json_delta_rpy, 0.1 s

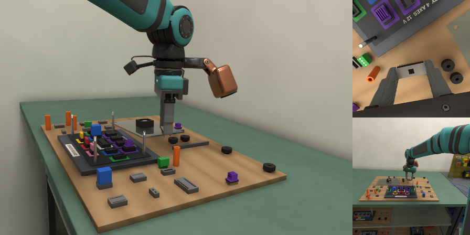R 550 381 78, 1 0 -100, 4 100 0, 43. Camera 411 -262 256, 24 94 -23, 97 -23 5

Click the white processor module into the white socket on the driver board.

{"arm": {"position": {"x": -23.7, "y": 4.1, "z": 1.0}, "rotation": {"roll": 0.3, "pitch": 0.2, "yaw": 3.6}, "grip": 0.30}}
